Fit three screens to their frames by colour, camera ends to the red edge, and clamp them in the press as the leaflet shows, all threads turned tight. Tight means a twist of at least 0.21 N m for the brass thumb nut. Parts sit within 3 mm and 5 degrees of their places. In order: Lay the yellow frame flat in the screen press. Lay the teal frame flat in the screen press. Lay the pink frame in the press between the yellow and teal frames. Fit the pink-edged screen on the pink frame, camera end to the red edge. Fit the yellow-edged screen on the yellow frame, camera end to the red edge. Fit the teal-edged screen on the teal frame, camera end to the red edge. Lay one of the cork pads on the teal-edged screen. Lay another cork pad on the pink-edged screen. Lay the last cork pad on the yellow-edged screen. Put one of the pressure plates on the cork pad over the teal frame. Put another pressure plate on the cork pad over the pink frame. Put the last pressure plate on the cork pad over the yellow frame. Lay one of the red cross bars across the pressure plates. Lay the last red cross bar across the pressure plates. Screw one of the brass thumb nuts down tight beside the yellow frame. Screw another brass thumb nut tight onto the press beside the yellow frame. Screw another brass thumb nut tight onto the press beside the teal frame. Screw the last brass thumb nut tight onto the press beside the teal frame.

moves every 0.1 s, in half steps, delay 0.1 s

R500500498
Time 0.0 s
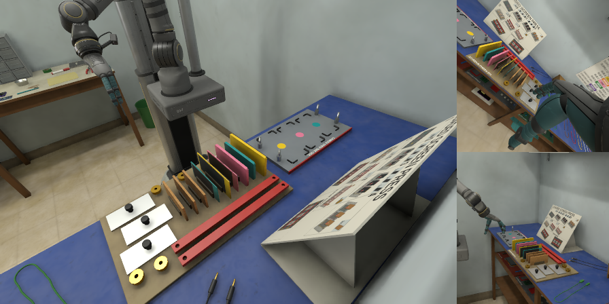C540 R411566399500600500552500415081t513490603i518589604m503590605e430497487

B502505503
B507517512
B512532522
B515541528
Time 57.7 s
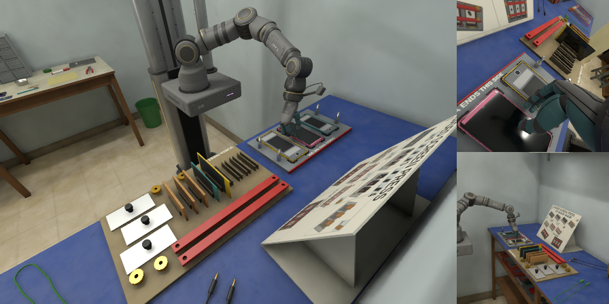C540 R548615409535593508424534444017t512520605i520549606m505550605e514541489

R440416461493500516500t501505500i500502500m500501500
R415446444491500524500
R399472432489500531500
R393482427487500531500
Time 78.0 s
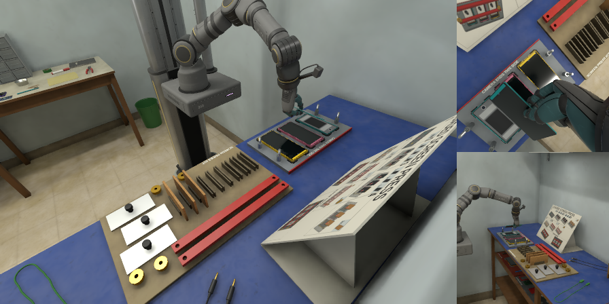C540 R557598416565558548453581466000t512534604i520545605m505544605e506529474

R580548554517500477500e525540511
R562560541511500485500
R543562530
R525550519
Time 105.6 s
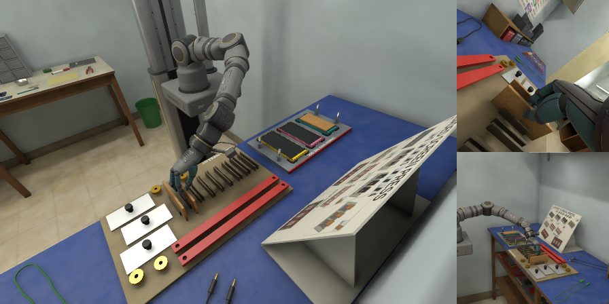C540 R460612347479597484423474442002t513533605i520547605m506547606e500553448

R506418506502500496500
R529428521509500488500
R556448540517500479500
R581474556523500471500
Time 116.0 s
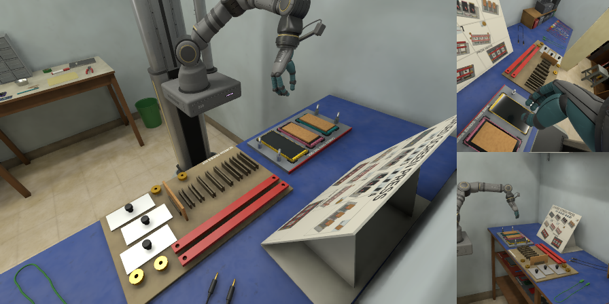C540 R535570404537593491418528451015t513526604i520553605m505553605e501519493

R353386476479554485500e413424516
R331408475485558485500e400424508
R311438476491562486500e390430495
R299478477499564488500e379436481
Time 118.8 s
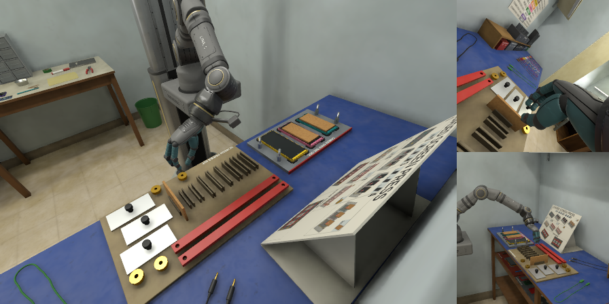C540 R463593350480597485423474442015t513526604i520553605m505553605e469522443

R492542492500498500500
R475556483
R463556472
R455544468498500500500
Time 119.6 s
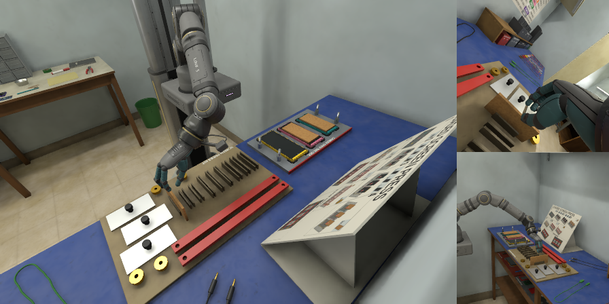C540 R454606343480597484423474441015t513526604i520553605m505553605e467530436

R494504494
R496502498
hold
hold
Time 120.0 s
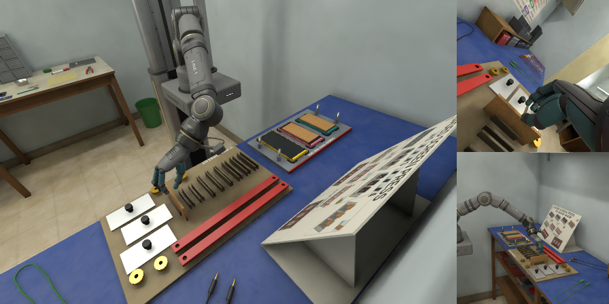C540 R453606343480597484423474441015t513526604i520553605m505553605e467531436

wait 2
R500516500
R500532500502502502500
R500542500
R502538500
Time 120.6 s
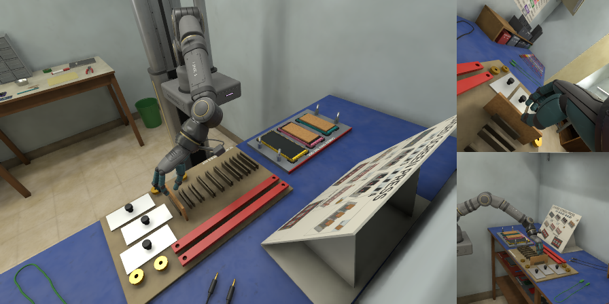C540 R453609343479596484423474442015t513526604i520553605m505553605e468534434

R502526500
hold
hold
hold
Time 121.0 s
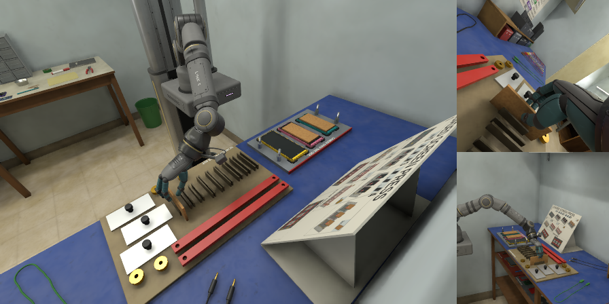C540 R453614343479596485423474442015t513526604i520553605m505553605e468536434

Rt500502500i500497500m500498500
Rt500504500i500495500m500496500
Ri500495500
Rt500504500i500495500m500496500
Rt500504500i500494500m500496500
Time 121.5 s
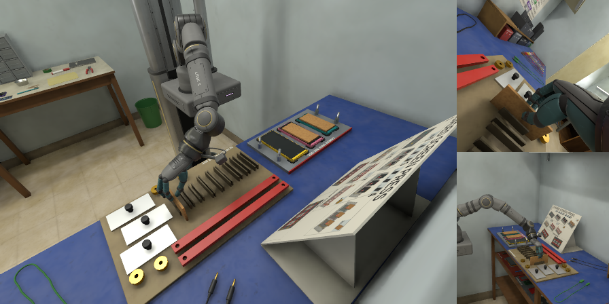C540 R453614343479596485423474442007t513529604i520548606m505549605e468535434

Ri500494500m500496500
Rt500499500i500499499m500495500
Rt500501500i499497499m500500499
Rt500507498i499496498m500499499
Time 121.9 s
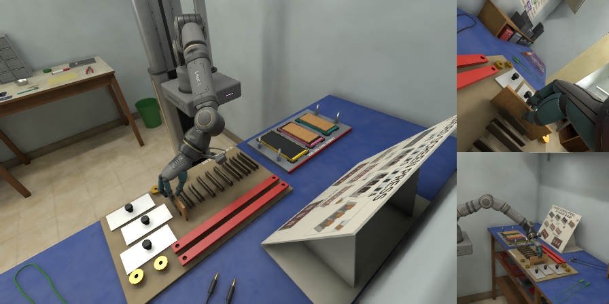C540 R453614343479596485423474442004t513529605i520546606m505546605e468535434

Rt501511496i499494498m500498498
Rt501512496i498493498m500496498
hold
hold
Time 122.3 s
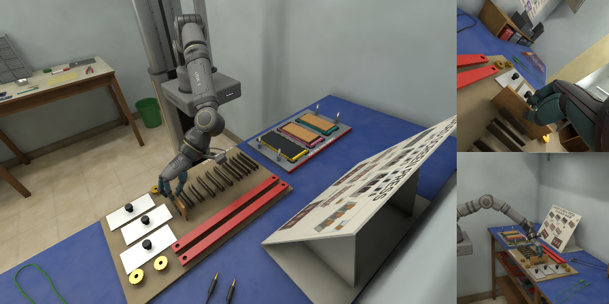C540 R453614343479596485423474442002t513531604i520545606m506546605e468535434

R498476500
R498450500i499493497
R500424500500500498500
R506418504502500496500
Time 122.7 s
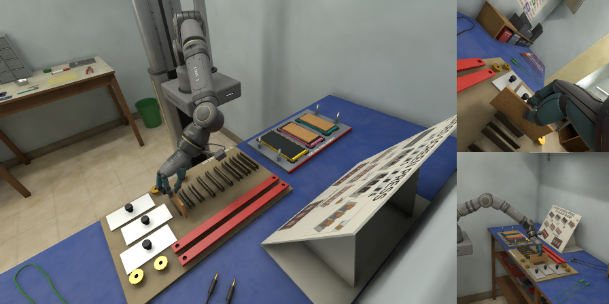C540 R453607343479597485423474442002t513531604i521544606m506546605e468532435

R527430517509500488500
R548448534517500479500
R566472547523500471500
R576490555527500467500e481474515
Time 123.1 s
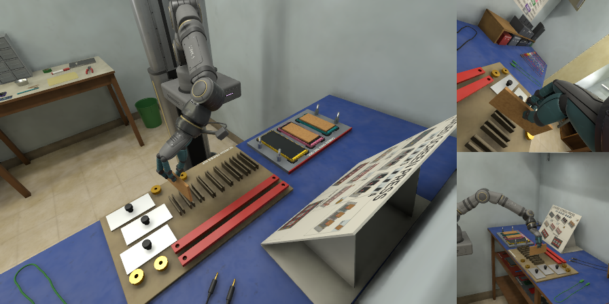C540 R460597347489599492421486440002t513531604i521544606m506546605e466524439

R581502556528500465500
R583506556528500463500
R583506556528500463500
R583506556528500463500
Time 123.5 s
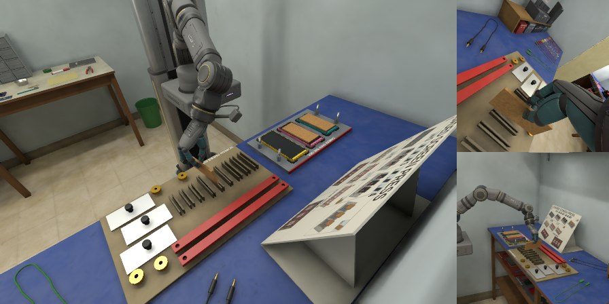C540 R475597358510599508421513440002t513531604i521544606m506546605e463521441

R581506556528500463500
R581506556528502463500
R581508556528502463500
R583508556528500463500
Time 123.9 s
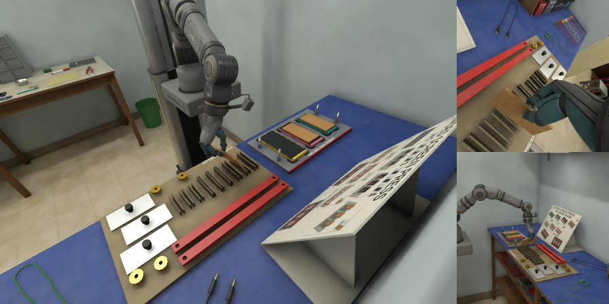C540 R490598368532592524426540445002t513531604i521544605m506546605e461521442

R583508556528500463500t503511496
R583508556530500463500e483512489
R583510556530502463500
R581510556528500461500
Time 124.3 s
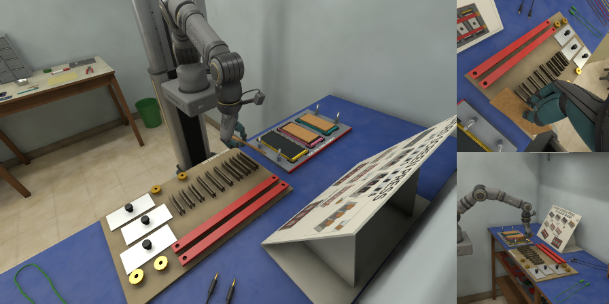C540 R505599379550577538438563454002t513531604i521544606m506546605e459522440

R583510558528500461500
R583512558526500463500
R583524558527502467500
R580538554523502471500
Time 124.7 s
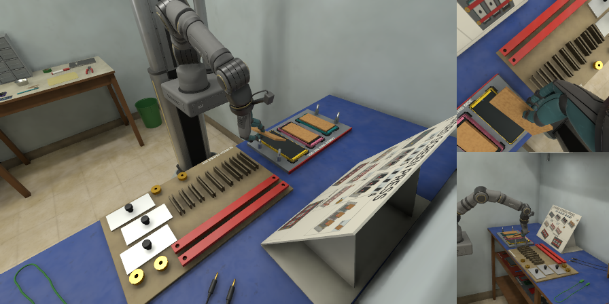C540 R520601389565557549454582466002t513531604i521544606m506546605e458525438

R568550547515500479500
R554552536507500488500
R533544525
R519534515502500498500
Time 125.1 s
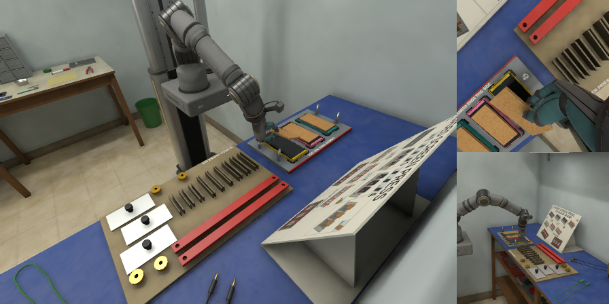C540 R531609397570547553462588472002t513531604i521544606m506546605e461529435

R508520508
R506512502
R502504500
hold
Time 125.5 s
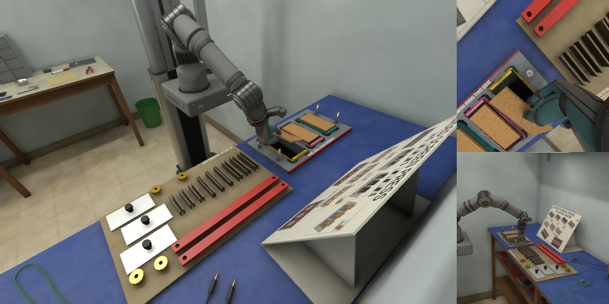C540 R532612398570547553462588472002t513531604i521544606m506546605e461531434

hold
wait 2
R498508498502504508500
R498516496505506514500
R498522494507506518500
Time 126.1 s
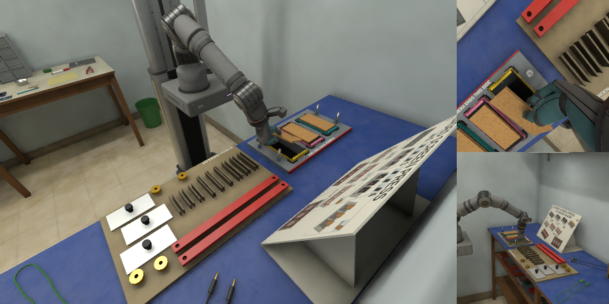C540 R532613397570548553460588473002t513531604i521544606m506546605e463531434

R498522496505504516500
R498520496
R498516500500502506500
R500508500494500508500
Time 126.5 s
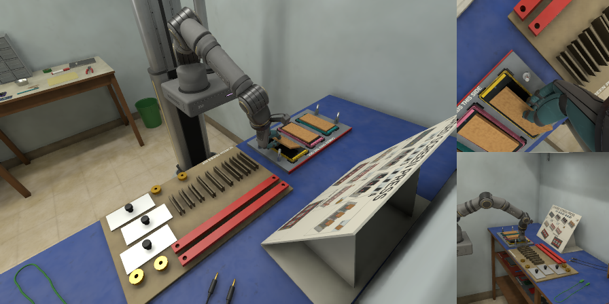C540 R532617397567552552452585476002t513531604i521544606m506546605e466534434

R502502502489500513500e510488510
R502498502481498521500
R502498502477498525500
R502496502479498523500
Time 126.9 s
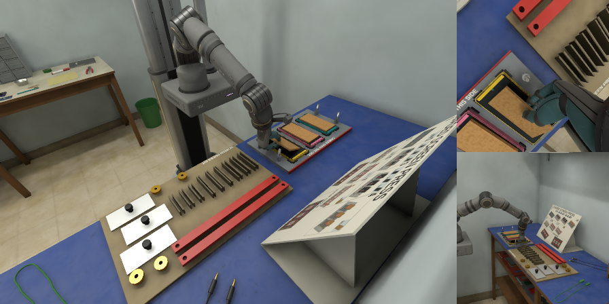C540 R532618397562562549445578470002t513531604i521544606m506547605e469531436

R502496502483498519500
hold
R500500500494500506500
Rt503511497m499494498
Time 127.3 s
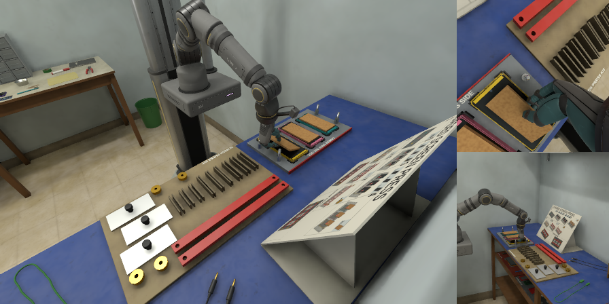C540 R532618397555572543438569463002t513531604i521545606m506547605e472529439

hold
R500500500
Rt500496500i500499500m501500500
Rt500494501i500499500
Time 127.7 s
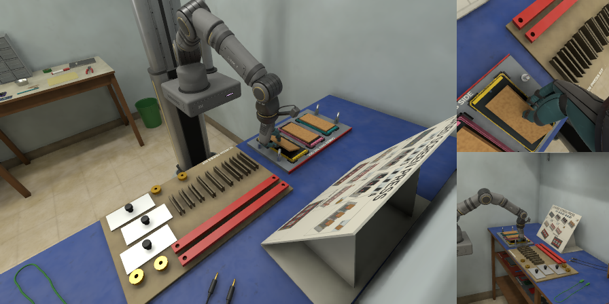C540 R532618397555572542438569463002t513531604i521545606m505547606e473529439

Rt500491502
Rt500490501i500499500m499500500
Rt500490501m499500500
Rt499494500i500501500
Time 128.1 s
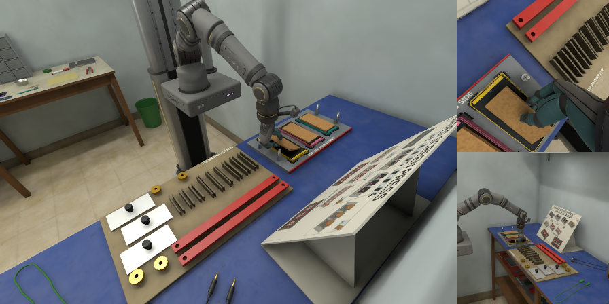C540 R532618397555572542438569463012t513521606i521545606m506547606e473529439

Rt498493500
Rt498494500
Rt498494500
Rt499494499
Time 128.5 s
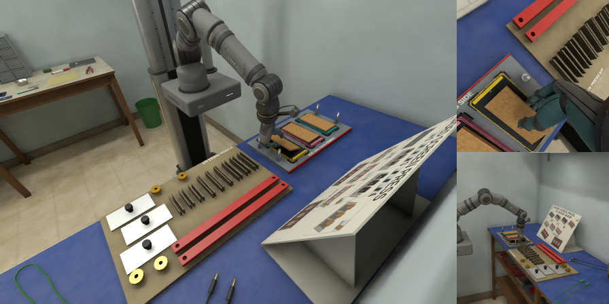C540 R532618397555572542438569463020t512513606i521545606m505547606e473529439

Rt499495499
Rt499495499
Rt499496499
hold
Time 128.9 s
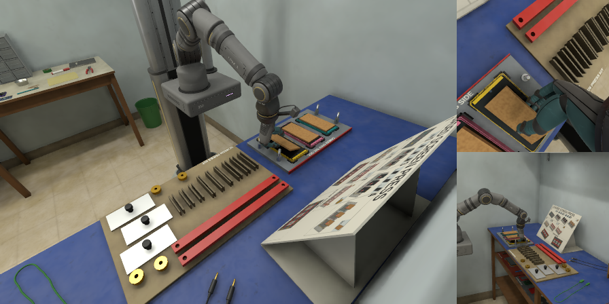C540 R532618397555572542438569463026t510508605i521545606m505547606e473529439

R500498500498500502500
R500500500491500512500
R500500500481500525500
R502502500476500535500t500501500
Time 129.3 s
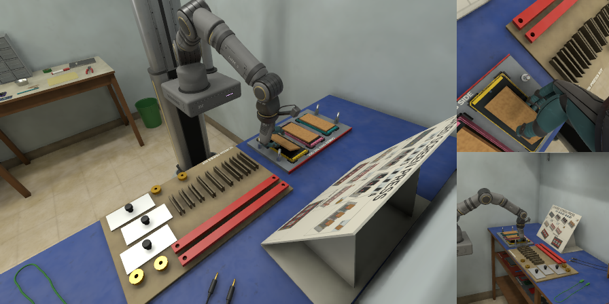C540 R532618397552576540435565461028t510506604i521546606m505547606e475528440

R502502500472500537500
R502502500472500539500
R500502500470500535500
R498502500471500519500
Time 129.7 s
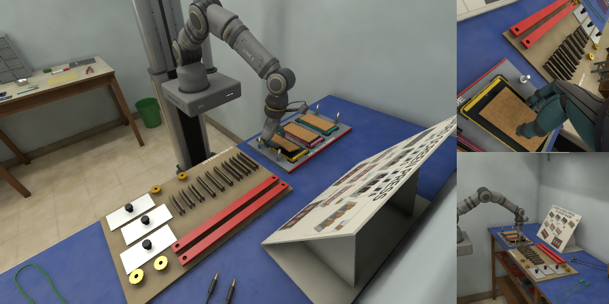C540 R531619396533591526423542452027t510506605i521546606m505547606e485528446

R492500500470500499500
R490498498475500487500
R488498499481500487500
R490500496490500492500
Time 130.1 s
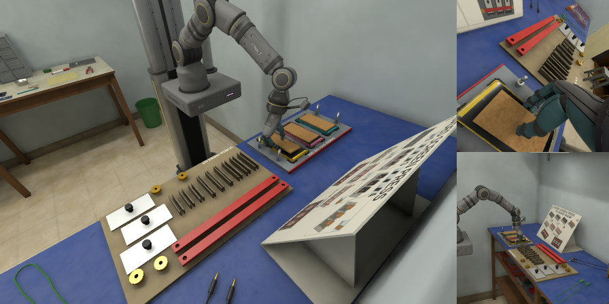C540 R530619396532594511422533446027t510506605i521546606m505547606e485523451

R492500496
R494500496
hold
hold
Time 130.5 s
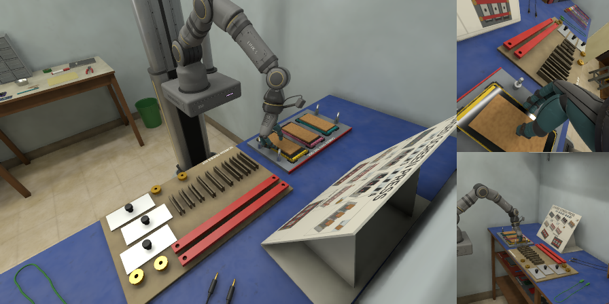C540 R529619395534594508423533445027t510506605i521546606m505547606e484522451

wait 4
R496474496t503512500i500512500m500514500
R492448494i500513500
R479416487t502510500i500512500e465462514
R465406482498496502500i499507500e457458516
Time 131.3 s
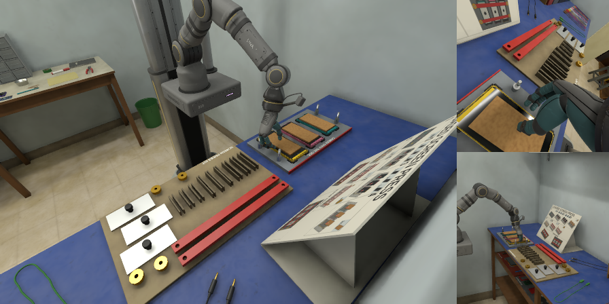C540 R528614395534594508423532445029t512516605i521555606m505558606e482519453

R438424467498490504500i499504500
R414456454496484506500i499502499
R393486445496482508500
R387498441494482510500
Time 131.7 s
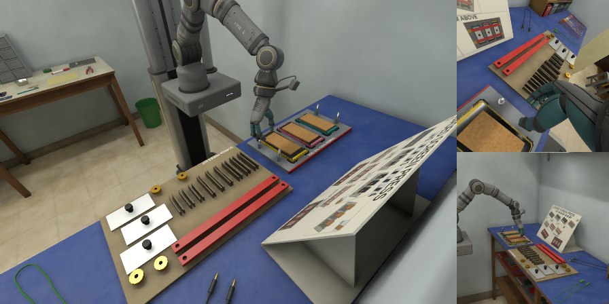C540 R517603389531595508426530440030t513518605i520560606m505561606e473513454

R385504441494480510500
R385504441492480510500
R383504441494480510500
R383504441494480510500
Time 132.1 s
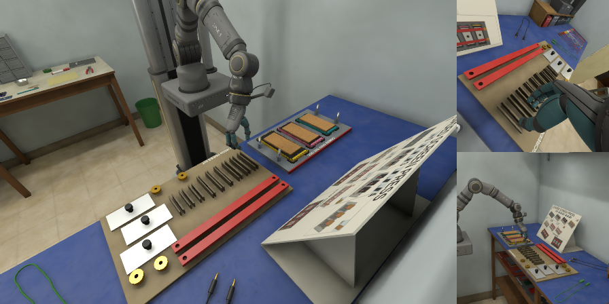C540 R497603378525597508432523430030t513518605i520561605m505561606e467511453

R385504441494480510500
R385504441492480508500
R387504441492480508500e455510478
R387504441492482508500e451514476
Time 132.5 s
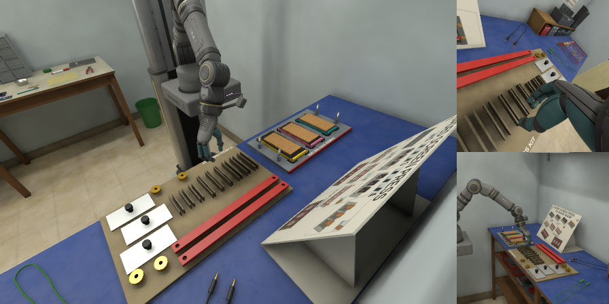C540 R477604368518598507440517422030t513518605i520561605m505561606e460512450

R387504441494482510500
R385506443494480510500
R385504443492480510500
R385504443492480510500
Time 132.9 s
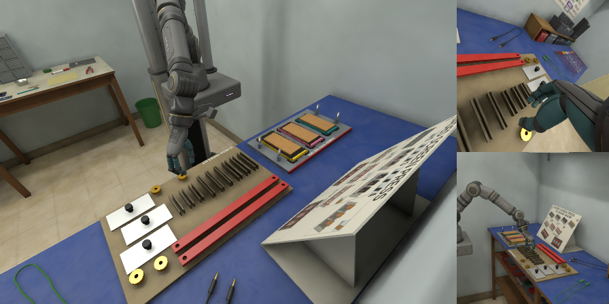C540 R457605358511599506449511415030t513518605i520561605m505561606e451516445

R387504441492480510500
R387504441492480510500
R387504443492480508500
R392506447494482508500
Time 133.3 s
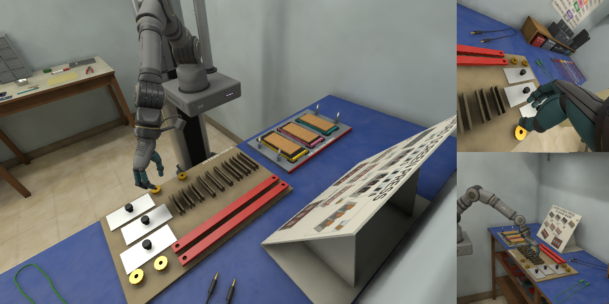C540 R436606347505600503460505409030t513518605i520561605m505561606e441523440

R412518456494486506500
R437528469496490506500
R467532481496494504500
R486528493
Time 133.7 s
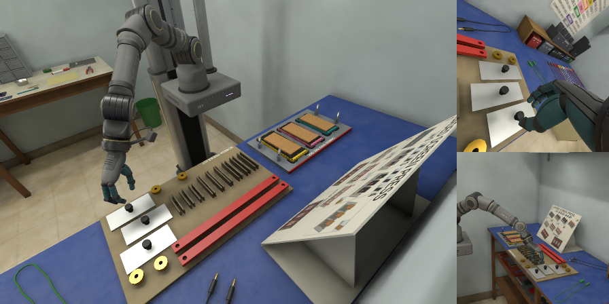C540 R421609340501600501467501406030t513518605i520561605m505561606e433531437

R498520496
R500512500
hold
hold
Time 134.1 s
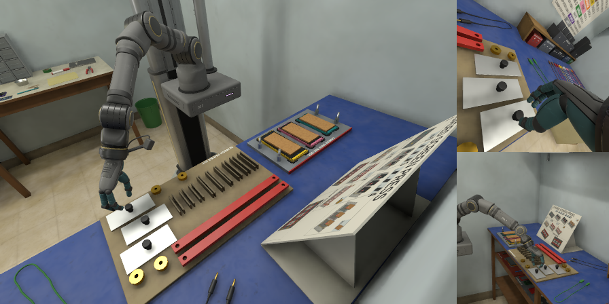C540 R420613339500600500468500405030t513518605i520561605m505561606e433533436

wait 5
R502500500
hold
hold
R502516502
R502530504502498500500
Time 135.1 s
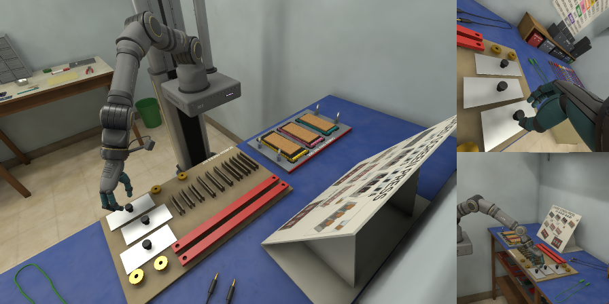C540 R421613340500600500468500405030t513518605i520561605m505561606e433533436

R502540504
R500536502
R500526500
hold
